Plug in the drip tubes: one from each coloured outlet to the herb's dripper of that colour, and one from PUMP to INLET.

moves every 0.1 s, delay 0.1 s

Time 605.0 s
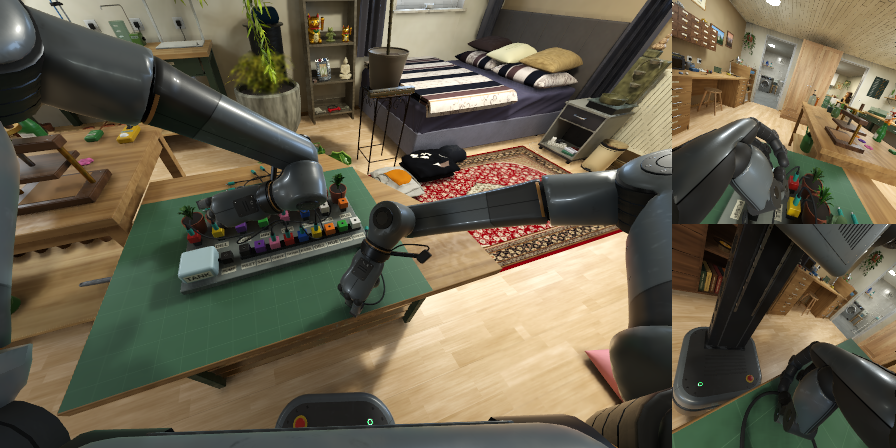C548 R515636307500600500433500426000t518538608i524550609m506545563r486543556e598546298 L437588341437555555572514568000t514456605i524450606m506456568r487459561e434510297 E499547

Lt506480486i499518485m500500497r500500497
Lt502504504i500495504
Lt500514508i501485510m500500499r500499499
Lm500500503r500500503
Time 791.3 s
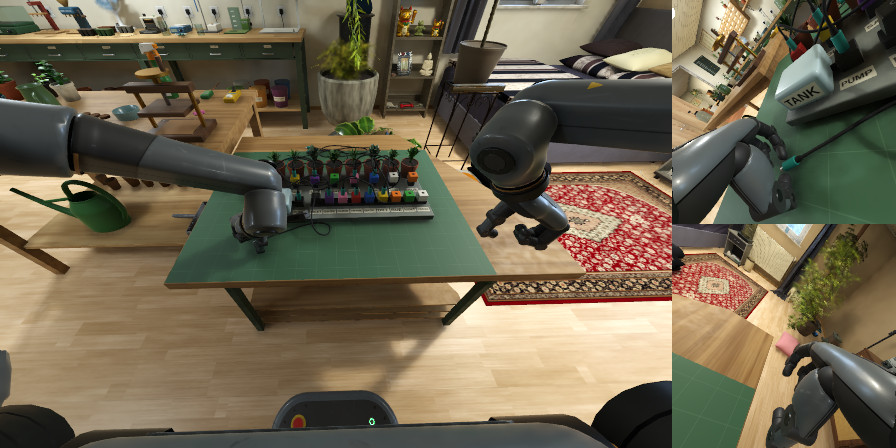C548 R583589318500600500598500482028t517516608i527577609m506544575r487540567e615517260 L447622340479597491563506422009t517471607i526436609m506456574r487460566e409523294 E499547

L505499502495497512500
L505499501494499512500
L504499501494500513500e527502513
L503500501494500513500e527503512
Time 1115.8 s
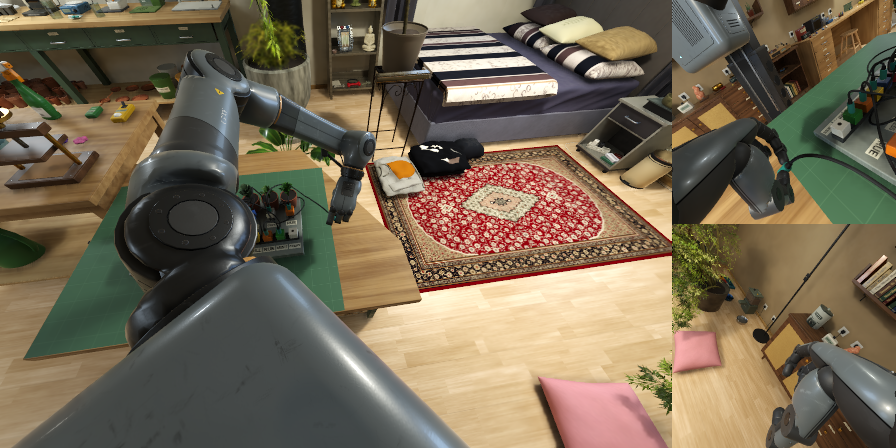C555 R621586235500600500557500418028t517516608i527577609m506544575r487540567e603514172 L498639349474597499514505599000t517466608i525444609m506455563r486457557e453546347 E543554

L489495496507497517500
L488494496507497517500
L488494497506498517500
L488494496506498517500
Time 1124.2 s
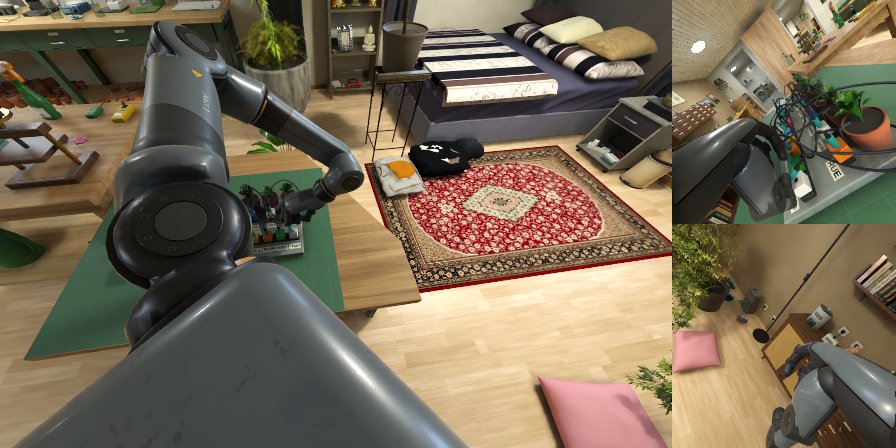C555 R621586235500600500557500418028t517516608i527577609m506544575r487540567e603515172 L468638345476596486595526514008t518471608i525437609m506456575r487460567e444539343 E543554

L491507497495506498500
hold
L500500500500500500500
hold
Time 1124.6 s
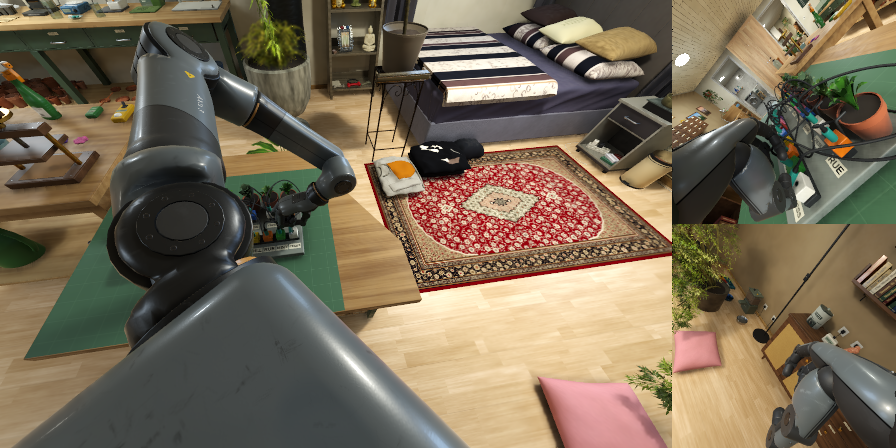C555 R621586235500600500557500418028t517516608i527577609m506544575r487540567e603515172 L466639344477596483597524508008t518471608i525437609m506456575r487460567e442539343 E543554

hold
L499502500499500500500
L498504500498500500500
L498505499498500500500
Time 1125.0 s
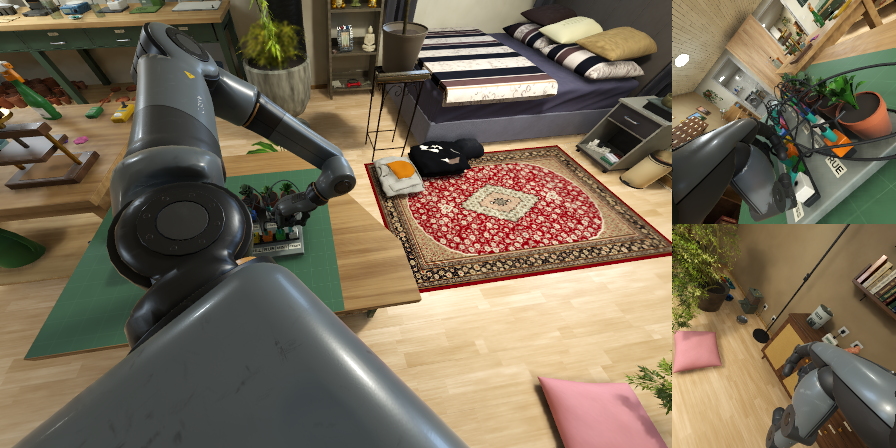C555 R621586235500600500557500418028t517516608i527577609m506544575r487540567e604515172 L466640345477596481597524508008t518471608i525437609m506456575r487460567e442540343 E543554

L498506499498500499500
L498506499497500499500
L499505499
L499506499498500500500
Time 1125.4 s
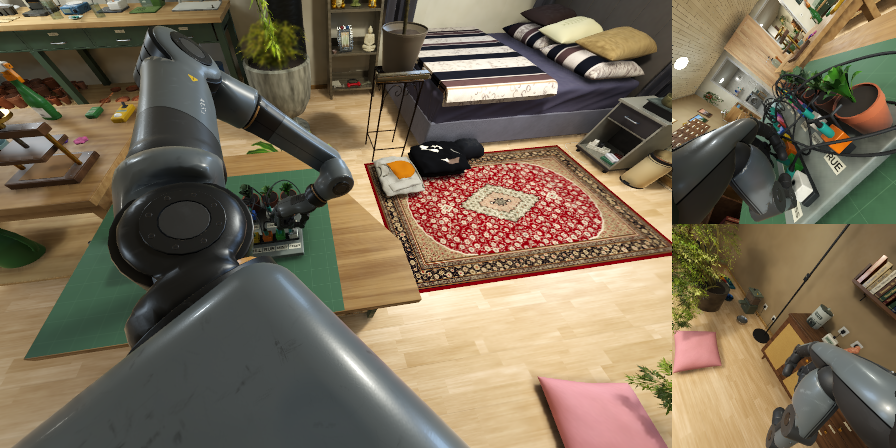C555 R621586235500600500557500418028t517516608i527577609m506544575r487540567e603515172 L465642344478595478597524507008t518471608i525437609m506456575r487460567e443541343 E543554

L499507499498500500500
L500507499497500499500m500501499
L500508500
L500506500499500499500m500502498
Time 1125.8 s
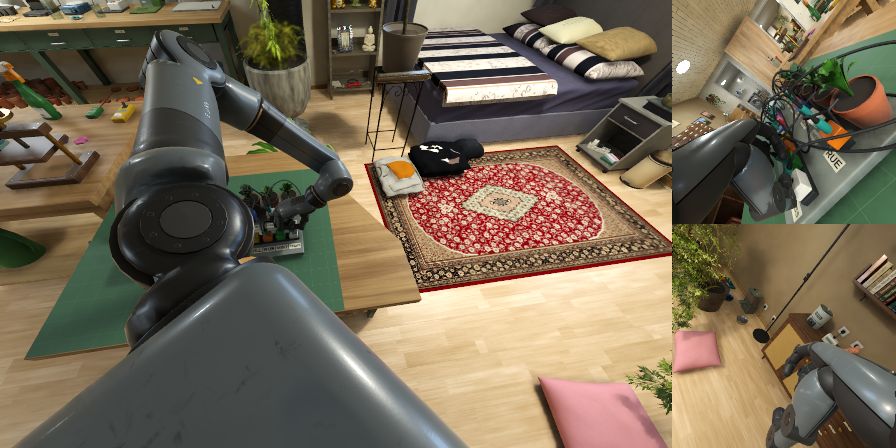C555 R621586235500600500557500418028t517516608i527577609m506544575r487540567e604515172 L465644344477594474597525506009t517471608i525437609m506455577r487460567e444542344 E543554

Lm500503497
L502504501
Lm500503496
Lm500503496
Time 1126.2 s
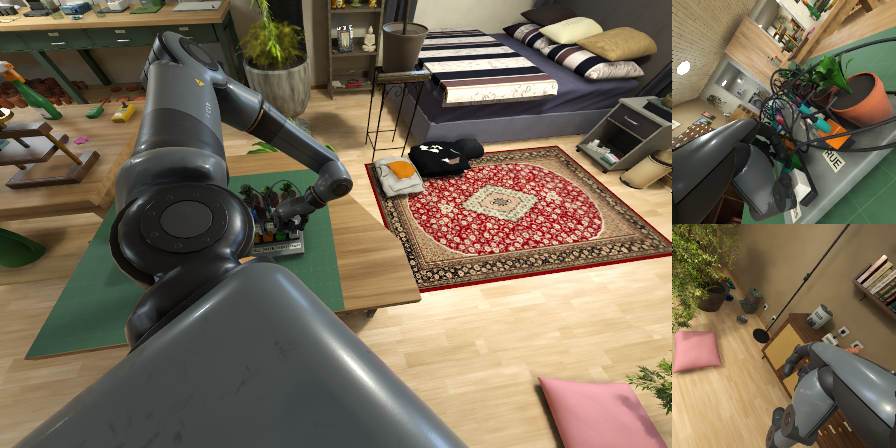C555 R621586235500600500557500418028t517516608i527577609m506544575r487540567e604515172 L465644344477594474597525506009t517471608i525437609m506455577r487460567e444542344 E543554

hold
Lm500503496
hold
hold
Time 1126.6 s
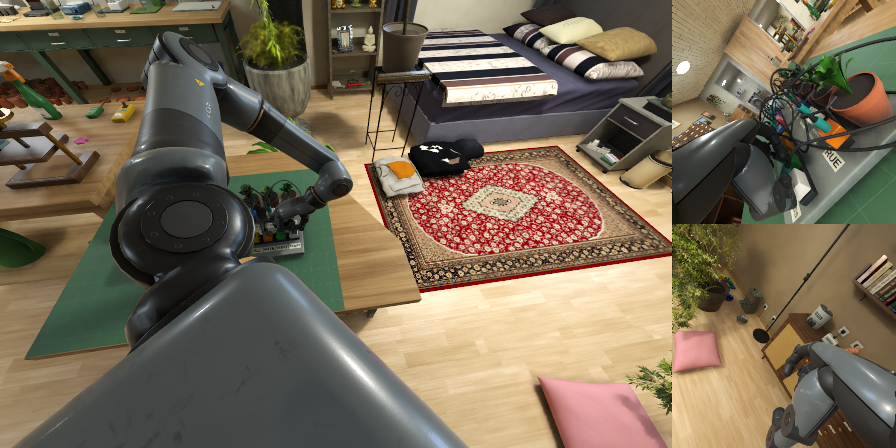C555 R621586235500600500557500418028t517516608i527577609m506544575r487540567e604515172 L465644344477594474597525506008t517471608i525437609m506456575r487460567e444542344 E543554

Lm500502497
hold
hold
hold
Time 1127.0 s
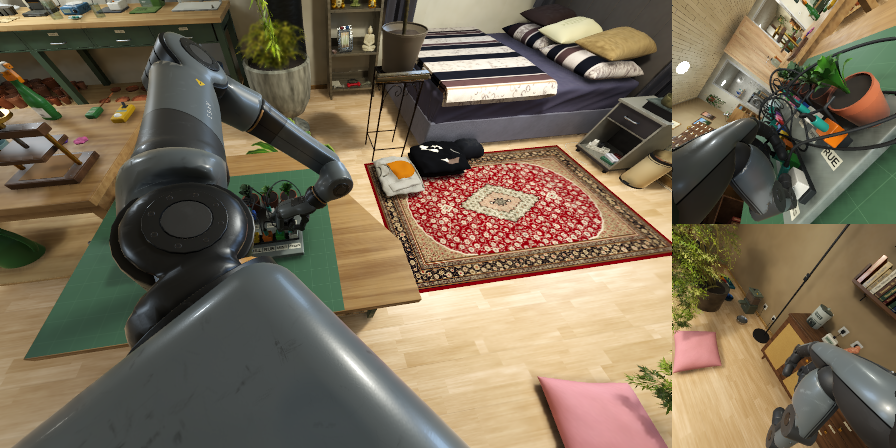C555 R621586235500600500557500418028t517516608i527577609m506544575r487540567e603515172 L465645344478594474597525506007t517471608i525437609m506458573r487460567e444542344 E543554

Lm500499500
Lm500499501
L500501499501500501500
L500502499502500505500m500499502e512501504
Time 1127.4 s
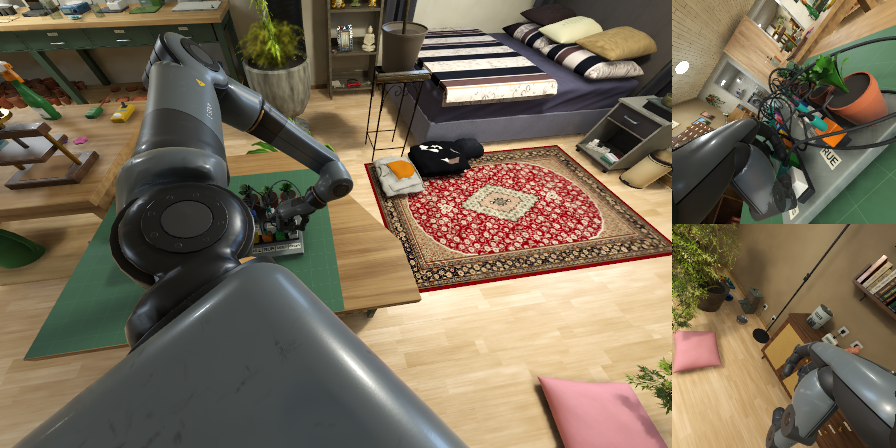C555 R621586235500600500557500418028t517516608i527577609m506544575r487540567e603515172 L465645344477594475597525506008t517471608i525437609m506457573r487460567e444542344 E543554

L499502499502500507500
L500501499
Lm500499501
Lm500499501
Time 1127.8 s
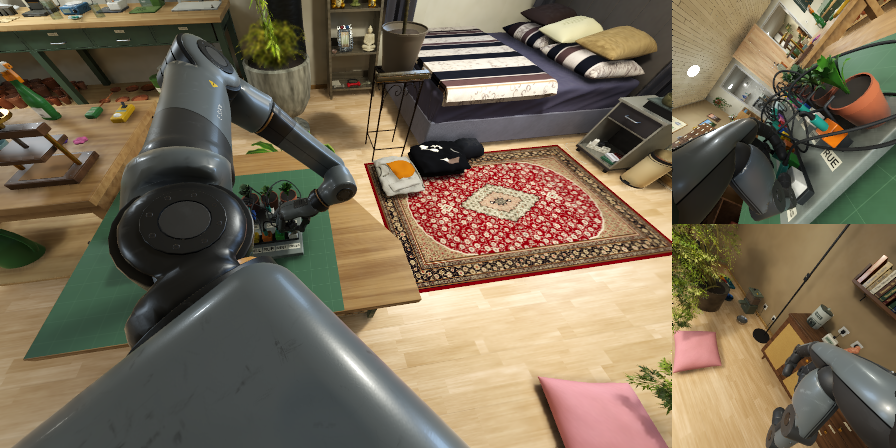C555 R621586235500600500557500418028t517516608i527577609m506544575r487540567e603515172 L465645343471593476595531506007t517470607i525437609m506457574r487460567e448543345 E543554

hold
Lt500497500i500505500
Lt500496500
Li499505500
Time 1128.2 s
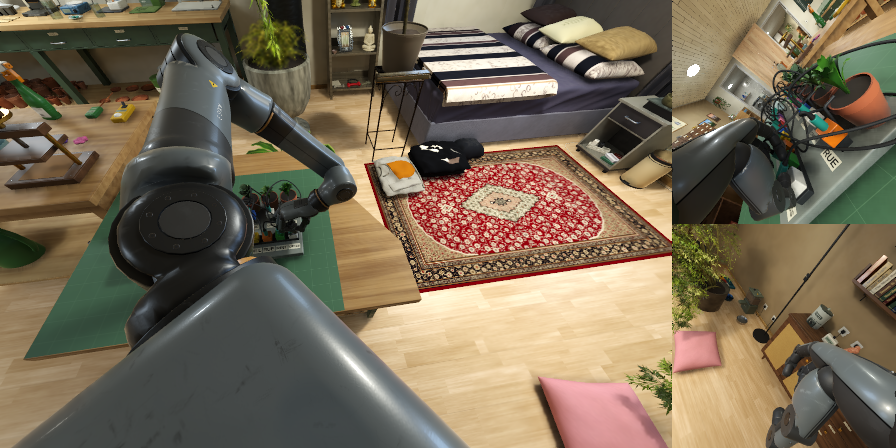C555 R621586235500600500557500418028t517516608i527577609m506544575r487540567e603515172 L465645343471593476595531506004t517468607i525440609m506456575r487460567e448543345 E543554

Lt500497500i499505499
Lt501497498i500505497m500500499r500500499
Lt502490495i499511493m500500497r500500497
Lt503484492i499516490
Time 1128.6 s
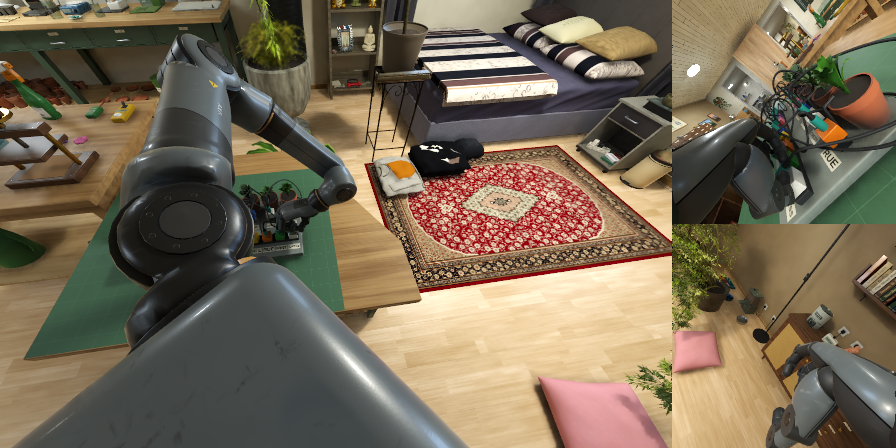C555 R621586235500600500557500418028t517516608i527577609m506544575r487540567e603515172 L465645343471593476595531507000t517467607i525444608m506456574r487460565e448543345 E543554

Lm500500497r500500497
Lm500500497r500500497
Lt505485493m500500497r500500497
Lm500500497r500500497
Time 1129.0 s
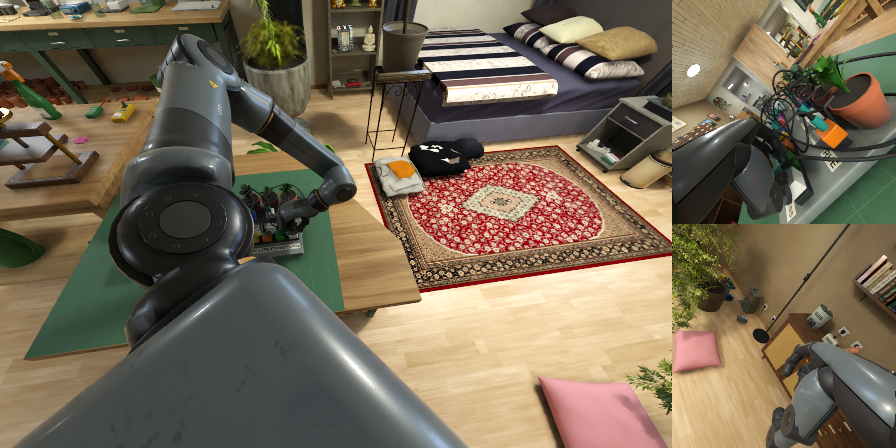C555 R621586235500600500557500418028t517516608i527577609m506544575r487540567e603515172 L465645343471593476595531507000t515465606i525445608m506456570r487460561e448543345 E543554

hold
Lt505485493m500500497r500499497
L501498500502499501500
L503492500506495503500m500500497
L504489500509492504500i499514491m500500497r500499499
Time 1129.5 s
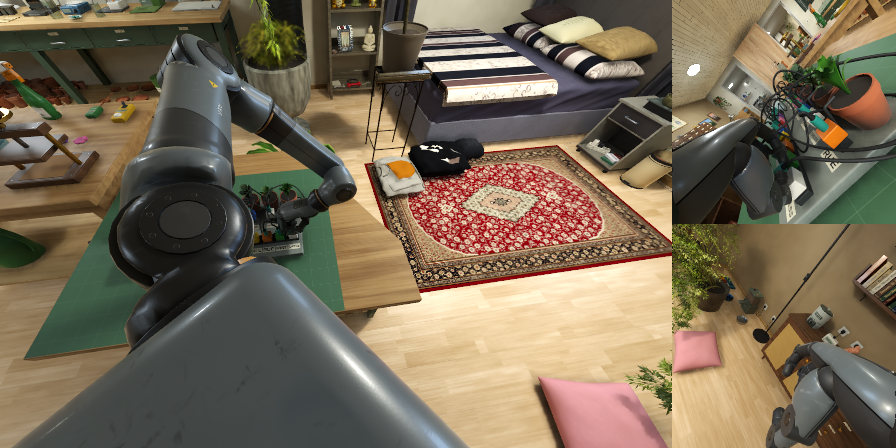C555 R621586235500600500557500418028t517516608i527577609m506544575r487540567e603515172 L465645343471593478594532509000t514465606i525445608m506456566r487459558e449543345 E543554

L503492501512490506500
L503495500513489506500
L503497500513488506500
L502497500513488506500
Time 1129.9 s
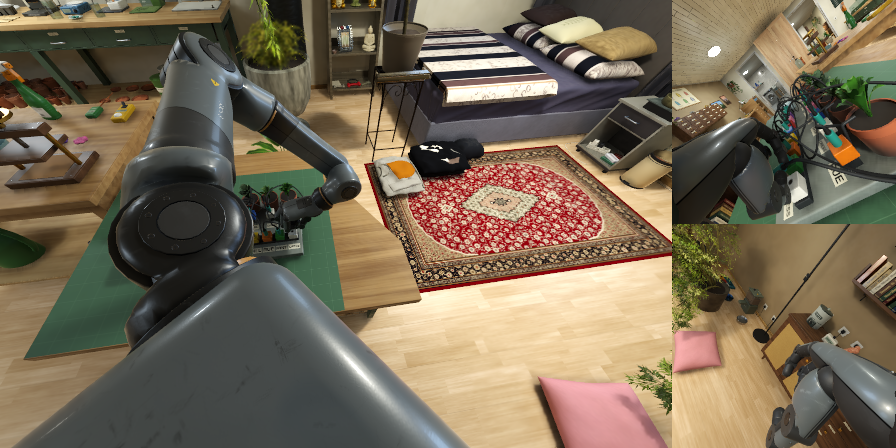C555 R621586235500600500557500418028t517516608i527577609m506544575r487540567e603515172 L466641344466593490589536529000t514465606i525445608m506456564r487458557e450543346 E543554

L502498499513489506500
L502498499513489506500
L502498500513488506500
L502498500513488506500
